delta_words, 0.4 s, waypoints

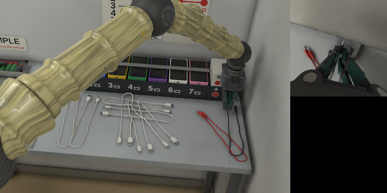R 348 929 1086, 0 100 1, 100 0 -8, 9. Base. Camera 974, 2 64 77, 100 -3 0

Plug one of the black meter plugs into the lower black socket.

R right 1 tipaway 0 close 8 B500500500
